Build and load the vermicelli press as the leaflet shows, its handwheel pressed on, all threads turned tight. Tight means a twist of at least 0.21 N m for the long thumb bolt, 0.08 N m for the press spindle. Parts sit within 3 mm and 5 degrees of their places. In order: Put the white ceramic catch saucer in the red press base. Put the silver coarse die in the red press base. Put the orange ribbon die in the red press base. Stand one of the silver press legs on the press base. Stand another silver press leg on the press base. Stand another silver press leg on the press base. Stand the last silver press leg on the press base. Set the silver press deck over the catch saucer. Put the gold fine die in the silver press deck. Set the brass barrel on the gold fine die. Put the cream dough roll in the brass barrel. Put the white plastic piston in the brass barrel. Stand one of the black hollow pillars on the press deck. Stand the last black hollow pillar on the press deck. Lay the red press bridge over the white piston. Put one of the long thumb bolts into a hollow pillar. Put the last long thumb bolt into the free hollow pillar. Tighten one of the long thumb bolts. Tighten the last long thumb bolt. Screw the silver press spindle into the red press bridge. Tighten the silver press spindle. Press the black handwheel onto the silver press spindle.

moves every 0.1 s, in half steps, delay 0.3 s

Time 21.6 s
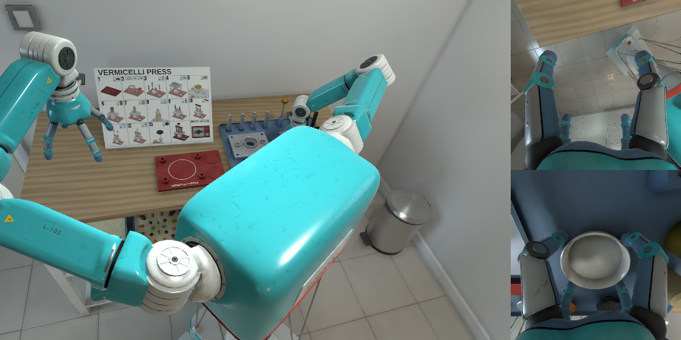C547 R565732503500600501587501450096t500442623i552500623m500552623r448500623e609626480 L413637392500600499567500574126t500573623i573500623m500427623r427500623e404608326

Rt500512500i487500499m500487499r515500499
Rt500510500i485500499m500485499r516500499
R499488498
R493470498
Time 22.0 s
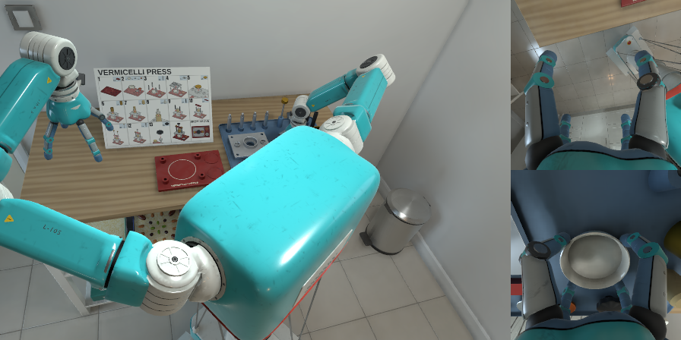C547 R565732503500600501587501450089t500448623i550500623m500550623r449500623e609626480 L413637392500600499567500574126t500573623i573500623m500427623r427500623e404608326

R475456489
R442452478
R414456467
R400464462
R397472461e435508530
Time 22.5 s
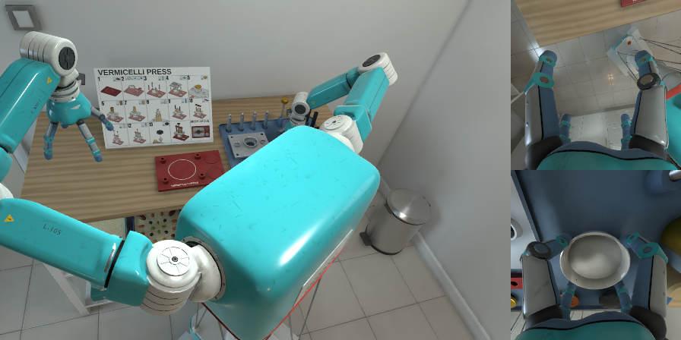C547 R563727503500600501587501450088t500448623i550500623m500550623r449500623e610624479 L414637392500600499567501574126t500573623i573500623m500427623r427500623e404608326

R394478461
R396482460
R396484460
R394486461
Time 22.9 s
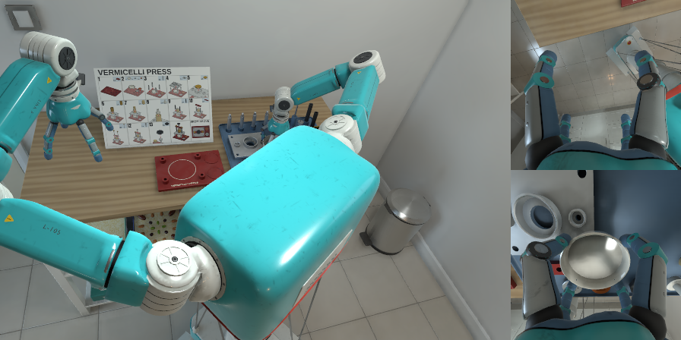C547 R542720495500600501586500450088t500448623i550500623m500550623r449500623e601625484 L414637392500600499567501574126t500573623i573500623m500427623r427500623e404608326

R394488461
R394490461498502501500e401514508
R394492461
R396494460500500500500
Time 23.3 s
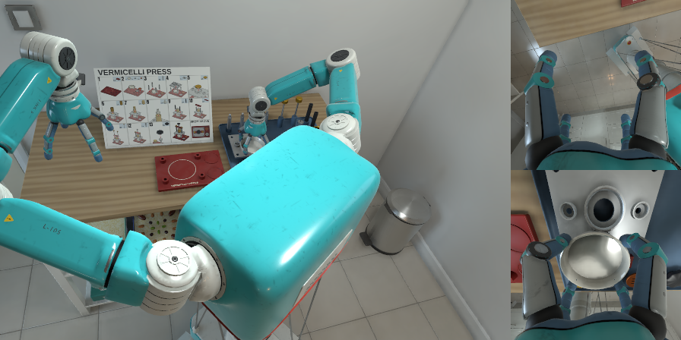C547 R520717487500600502586501450088t500448623i550500623m500550623r449500623e583629490 L414637392500600499567501574126t500573623i573500623m500427623r427500623e404608326

R396496460
R396500460
R396504460
R396506460
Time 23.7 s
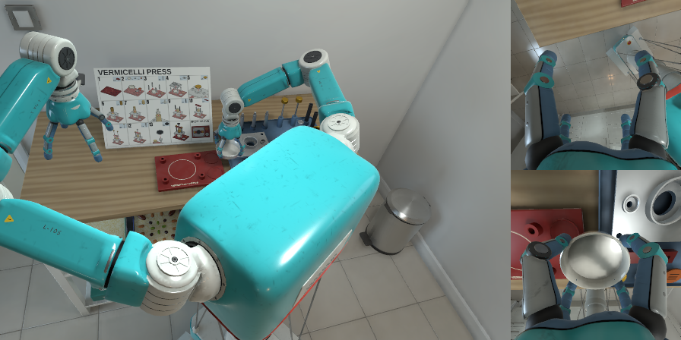C547 R497716478500600501586500449088t500448623i550500623m500550623r449500623e562632490 L413637392500600499567500574126t500573623i573500623m500427623r427500623e404608326

R397512461
R408520466
R433528472
R460528482
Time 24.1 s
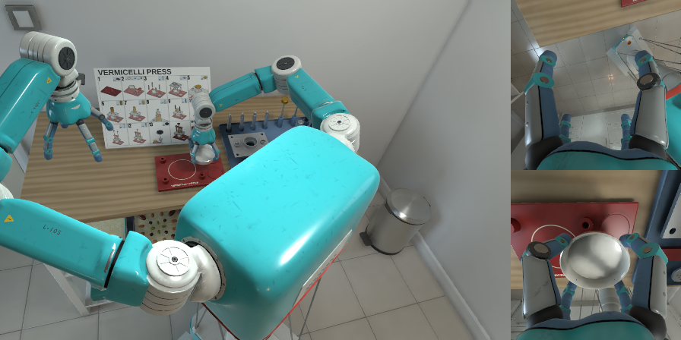C547 R474717470501600500586500449088t500448623i550500623m500550623r449500623e540638484 L413637392500600499567501574126t500573623i573500623m500427623r427500623e404608326

R482522493
R497512500
hold
hold
